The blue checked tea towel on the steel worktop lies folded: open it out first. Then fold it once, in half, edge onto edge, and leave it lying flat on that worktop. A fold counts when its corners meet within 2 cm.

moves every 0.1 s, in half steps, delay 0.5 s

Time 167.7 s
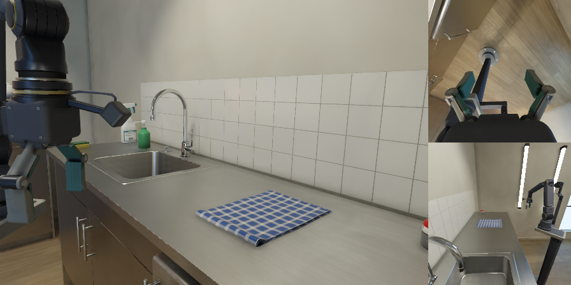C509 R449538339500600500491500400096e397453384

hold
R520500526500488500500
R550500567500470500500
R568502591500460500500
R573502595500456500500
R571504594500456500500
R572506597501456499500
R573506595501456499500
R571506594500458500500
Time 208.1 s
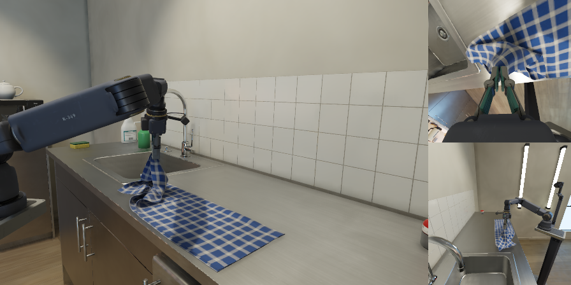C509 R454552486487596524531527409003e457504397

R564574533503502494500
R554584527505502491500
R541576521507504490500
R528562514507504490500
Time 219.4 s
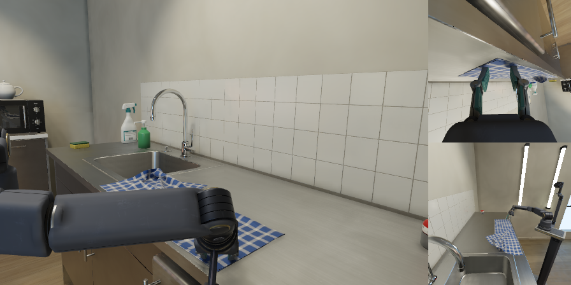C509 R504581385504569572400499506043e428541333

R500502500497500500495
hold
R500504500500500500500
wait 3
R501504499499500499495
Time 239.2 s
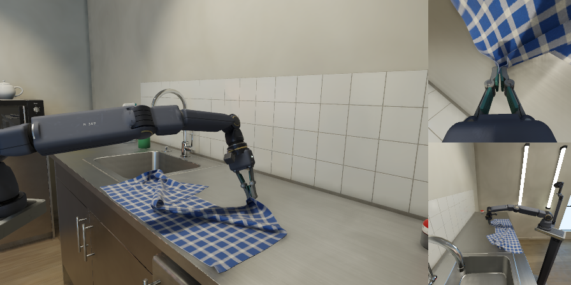C509 R530577458529591471412538530002e455520427

hold
hold
hold
R505472507508498500508
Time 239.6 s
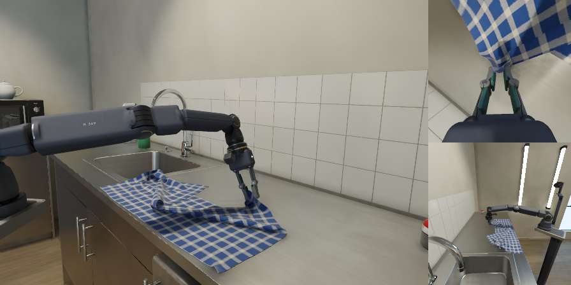C509 R530577458529591471412538530020e455520427

R512424522525492499500
R506410529529476504500
R483434531515456513500
R466460529504442520500
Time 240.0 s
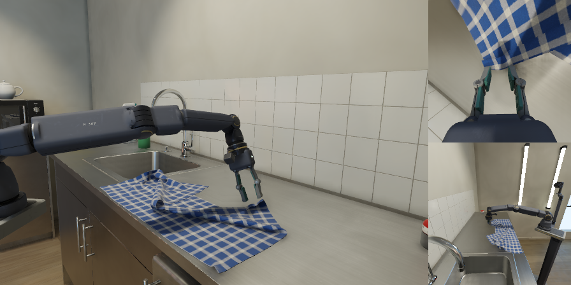C509 R530577458529591471412538530035e455520427

R462474527498436520500
R465480527497434516500e501496496
R465484530498434511500
R463488529496434510500
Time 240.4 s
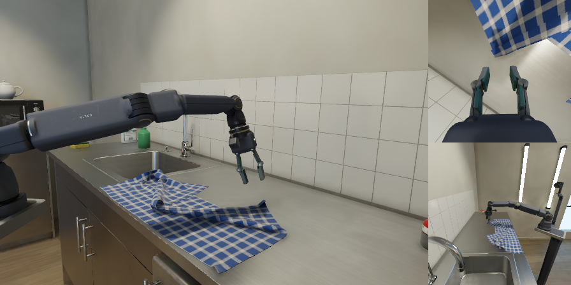C509 R531564462530594487409533527041e455512423

R462488530498434509500
R462492533497434506500
R462496536496434502500
R461500543494434500500
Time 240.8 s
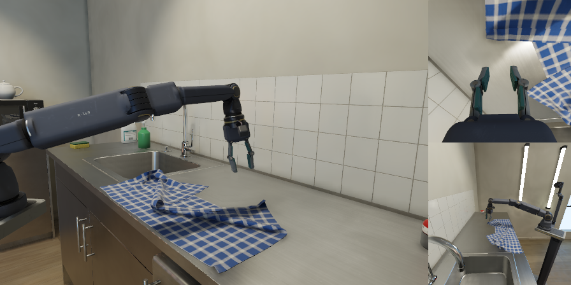C509 R523556469519598501405519475042e455509421

R461502543493434499500e495508520
R460506545492434500500
R459512546492434500500
R457518550494434500500
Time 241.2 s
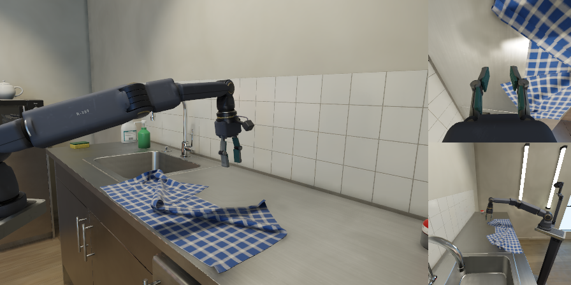C509 R514554476512599506429513431042e455507420

R457522550494434500500
R456528552493434502500
R453534555493434502500
R455540553493438502500
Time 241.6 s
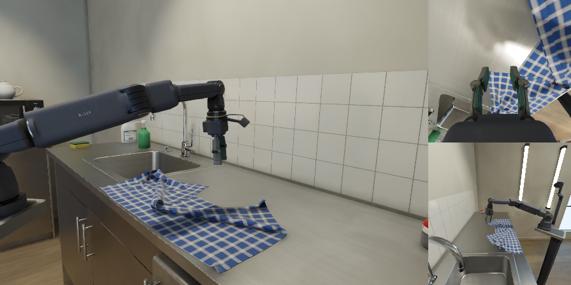C509 R505555486509599506472508404042e453507424

R456544552494442500500
R468534538496458502500e486530533
R487514518499480501500
hold
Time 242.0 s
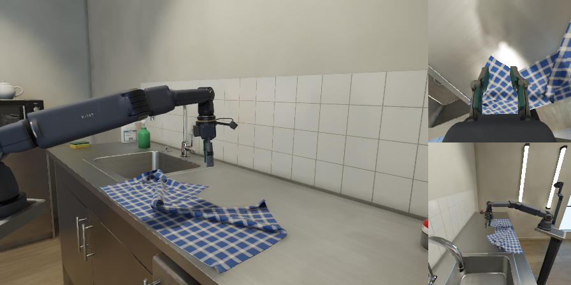C509 R496560498506600505523503403042e451510432

hold
R500514497499486501500
R498528496499470501500
R497534494499464501500
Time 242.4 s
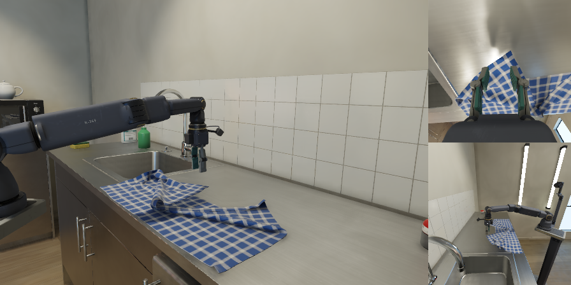C509 R488568507504600503555500417042e447516441

R498532493496464502500
R500532494496464502500
R500532494497464503500
R498530493499464501500
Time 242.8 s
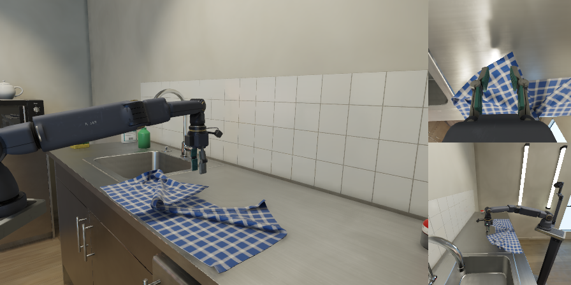C509 R487570507503600502564500423042e447517442

R497528494499468501500
R500520497499482501500
R500512500
hold
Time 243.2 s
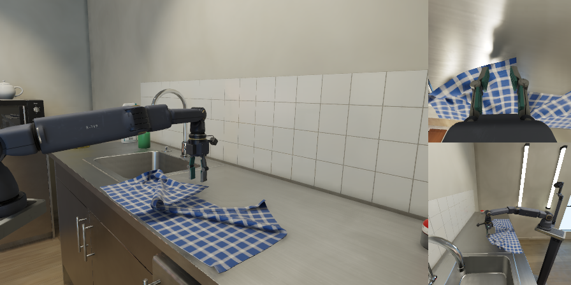C509 R487577506501600501581500441042e448520441

R500508500500500500500
hold
hold
hold
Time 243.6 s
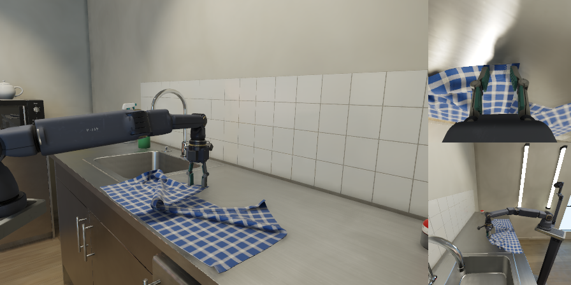C509 R487582505500600500592500460043e449523440

hold
R500506500
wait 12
R500504500
hold
hold
hold
hold
hold
hold
R500504500499500501490
R500504500499500501490
R500504500500502500490
hold
R499504499500500500490
R499506499500500500490
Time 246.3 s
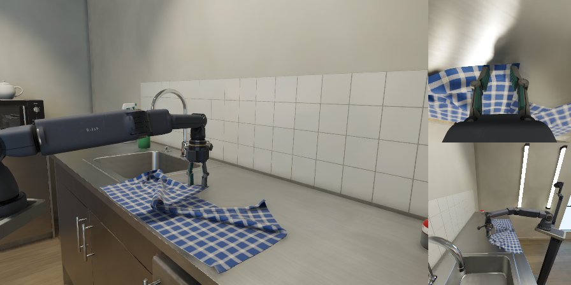C509 R487582505500600500592500461043e449523440

R500506500500502500490
R500506500499502501490
R500506500499502501490
R499506499500500500490
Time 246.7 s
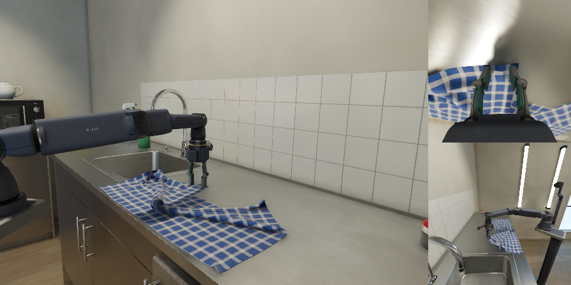C509 R487582505500600500592500461035e449523441

R499506499500500500493
R500506500500502500495
hold
hold
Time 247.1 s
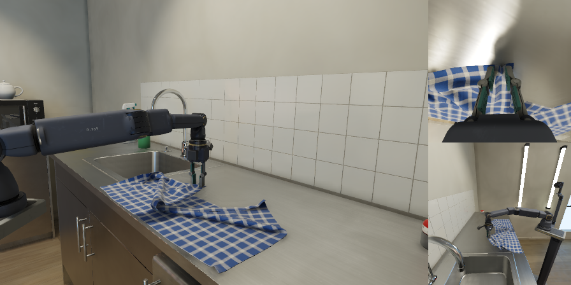C509 R487582505500600500592500461020e449523441

hold
hold
hold
hold
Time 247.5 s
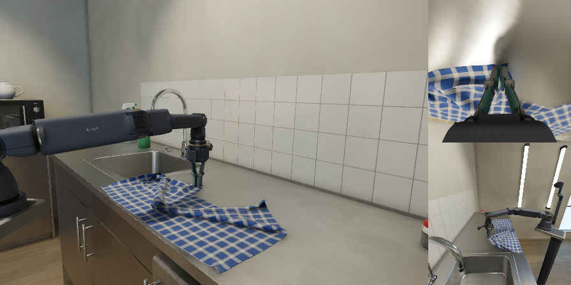C509 R487582505500600500592500461003e449523441

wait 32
R497498503500500500500
R493484507500496500500
R492470512500494500500
R492466512501494499500
R493476507501496499500
R497488503
hold
hold
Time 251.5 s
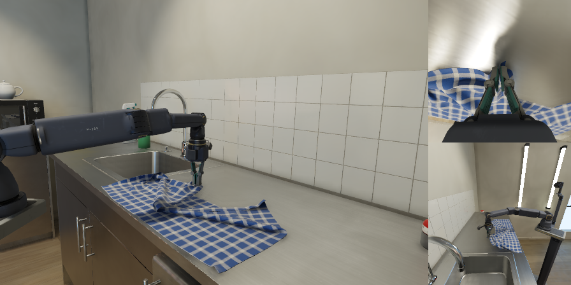C509 R486581505500600500593500462003e449522441

hold
R487462521504488498500e492490509
R474426544508474494500
R468422560511468488500
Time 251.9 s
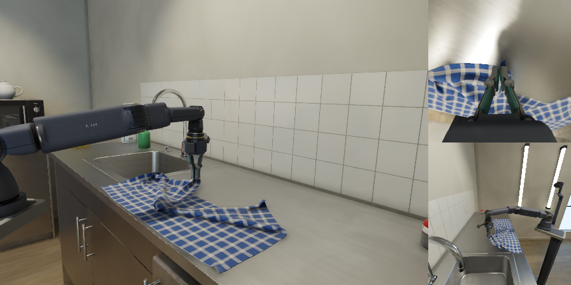C509 R485576507500600500594500465003e448519442

R468432565513464485500
R472448567516462482500
R478466569517464481500
R485488570517464481500
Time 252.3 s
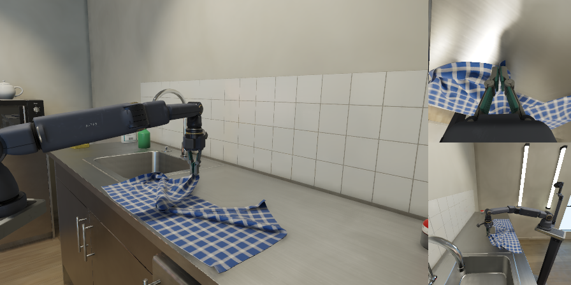C509 R483570510501600503596500471003e447519443

R492508568517466481500
R498522568517466478500
R502532569517466475500
R506540568517468475500e497538516
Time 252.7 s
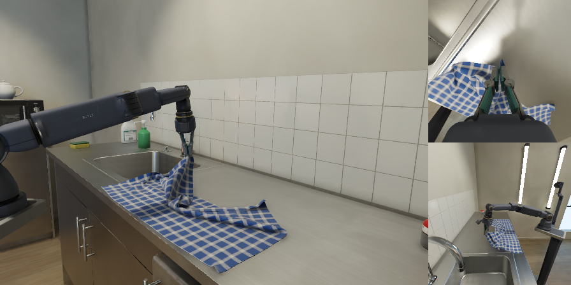C509 R476556525511598515599489498003e441511448

R508548566518470474500
R507560561518472474500
R507568555517476475500
R507562544514482478500
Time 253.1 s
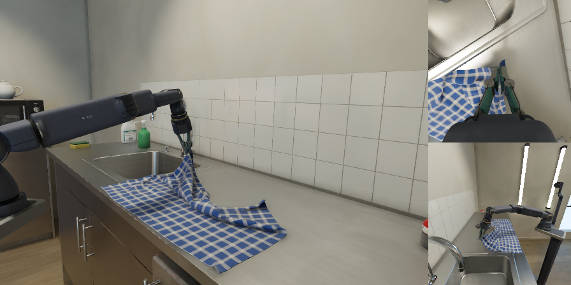C509 R475559540520593531594472522003e438513452

R506548527512490484500
R505528512507496493500
R503510503
hold
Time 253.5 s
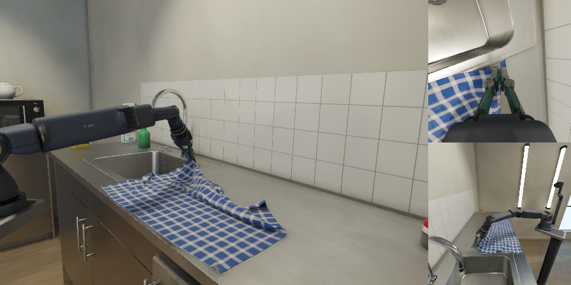C509 R476570554529583548579451537003e437521456

hold
hold
hold
R500500500500500500532
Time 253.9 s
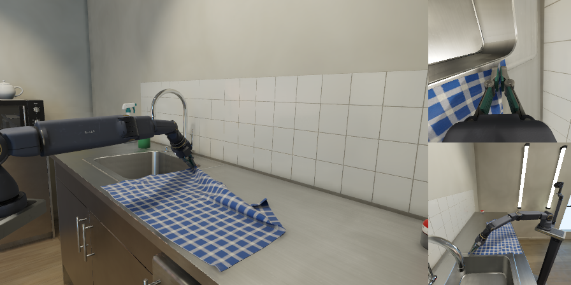C509 R477579559533577555571442538003e436528457

hold
hold
hold
hold
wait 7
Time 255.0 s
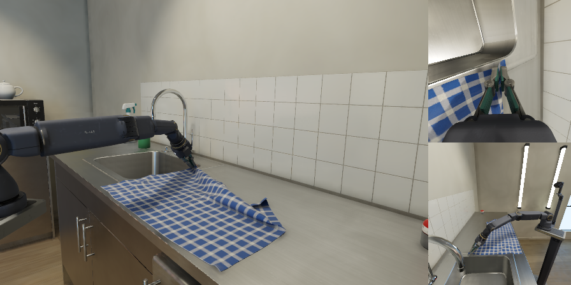C509 R477579559533577555572442538004e436528457

R500498500500500500507
R506454503503502500500
R513406501507506501500e504460493
R516408477505522515500e510456482
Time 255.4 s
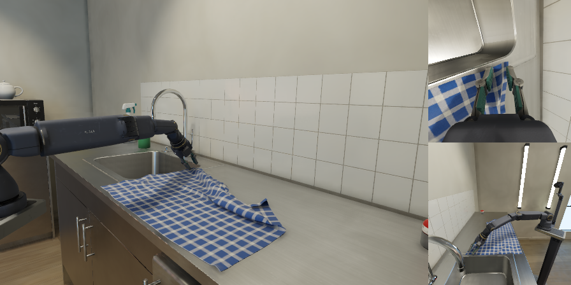C509 R477578559533576555571441538033e436528457

R518436447500540535500
R521458435498550541500
R521470432496552540500
R522476431496556537500
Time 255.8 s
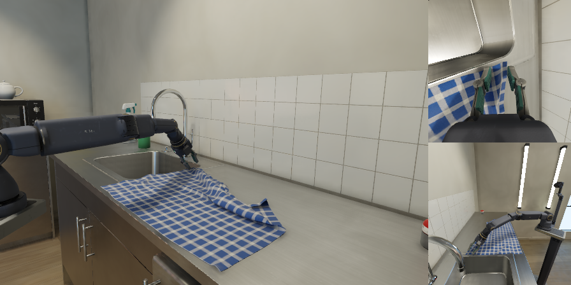C509 R477574560533576556572441537035e436526457

R523480429498558536500
R523484429497558533500
R523488429497560530500
R523490429497560527500e513492479
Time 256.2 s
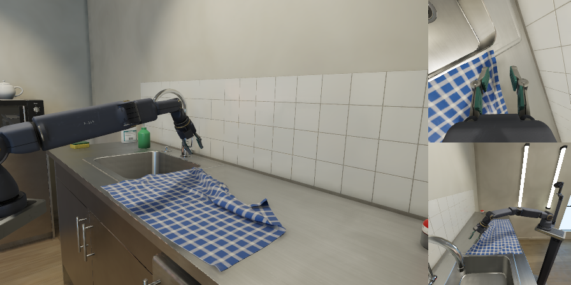C509 R481558550531582549589457515042e439517452

R525490431497560527500
R526492432498562523500
R528492431498564520500
R530496430501564520500
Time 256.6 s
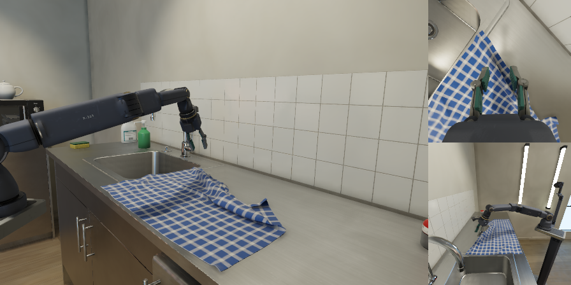C509 R486554537527589537596480480042e442511447

R533498433502562518500
R533498433507562517500
R535500434509564514500e528498442
R536504433513564512500
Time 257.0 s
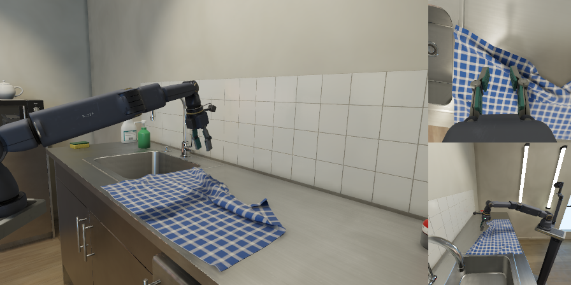C509 R492551520521595523575499433042e445509442

R536506433515562513500
R536506433518562516500
R538508434521562516500
R538510434522560517500e519508428
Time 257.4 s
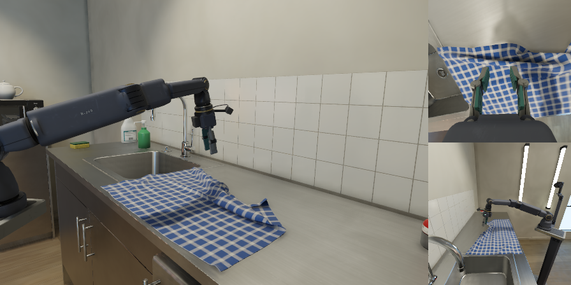C509 R499550504517597516534510406042e449506433

R538512434524558519500e515514430
R538514434524558521500e513516431
R539514436525556523500e509520436
R538518437527554524500e507524436
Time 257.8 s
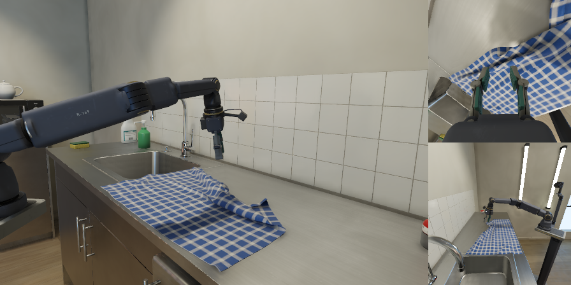C509 R507551489515597520485522404042e455506418

R539520436528554525500e505528437
R541522437530552527500e503534443
R541524440531550528500e503538449
R539526441533546529500e502544456
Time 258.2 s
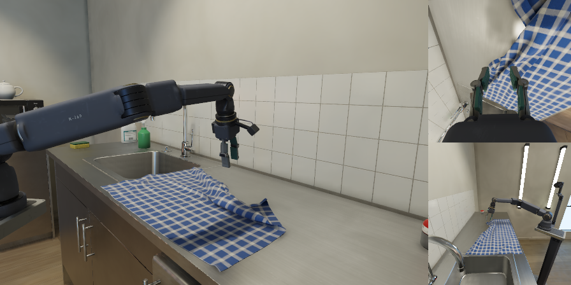C509 R516554475513594531440532426042e458508403

R541528440534544531500
R540528444534542534500
R538528448533538532500
R525520469521524519500
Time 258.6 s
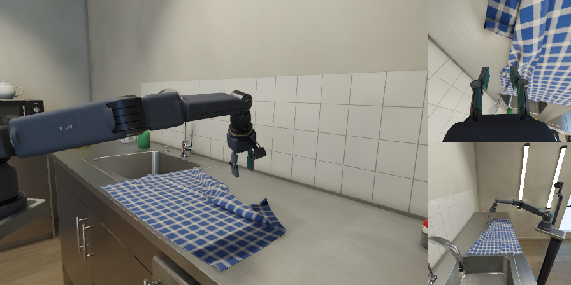C509 R523557462511589544414530460042e459515389

hold
R500500500500500500500
hold
R500500500497498497500
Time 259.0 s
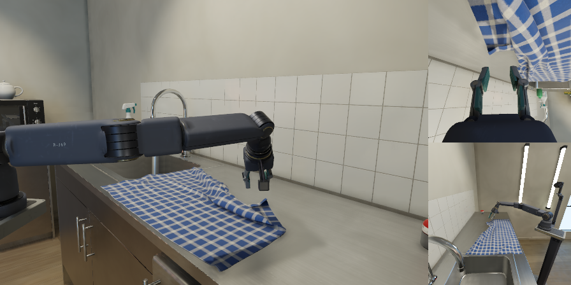C509 R533564447509576565400509504042e460525381

R502502507486484482500
R501504514477470466500
R502506515470462459500
R502506515467460459500
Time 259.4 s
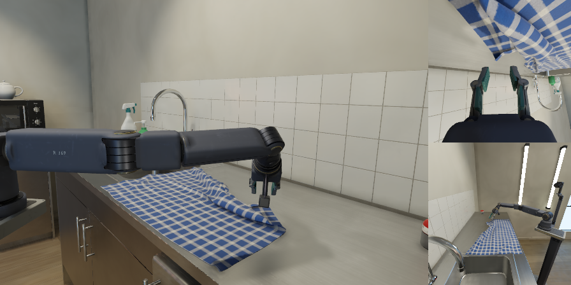C509 R537567443510570571401499515042e460529380

R502506515467458462500e503486521
R502506515468456463500
R501506517466454466500
R501506514464454468500
